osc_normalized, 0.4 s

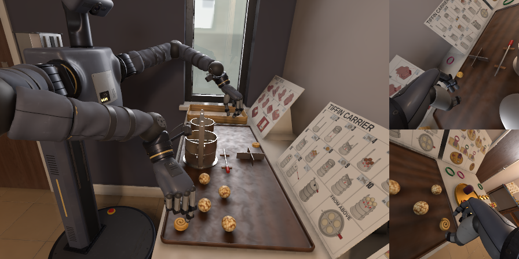R 477 -310 58, -2 -5 -100, 79 -61 2, 29, tips 15 17 125, 15 77 125, 6 43 74, -10 40 66, -21 39 60. L 589 256 137, 0 0 -100, -93 38 0, 15, tips 15 -32 125, 24 -62 126, 6 -62 125, -10 -40 66, -21 -39 60. Base. Camera 574 -708 454, -15 91 -39, 98 18 3

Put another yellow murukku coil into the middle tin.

[0.007, -0.001, -0.120, 0.000, 0.000, 0.000, 0.40, 0.000, 0.000, 0.000, 0.000, 0.000, 0.000, 0.000, 0.000, 0.000, 0.000, 0.000, 0.000, 0.000, 0.000, 0.000, 0.000, 0.000, 0.000, 0.000, 0.000, 0.000, 0.68, 0.000, 0.000, 0.000, 0.000, 0.000, 0.000, 0.000, 0.000, 0.000, 0.000, 0.000, 0.000, 0.000, 0.000, 0.000, 0.000, 0.000, 0.000]
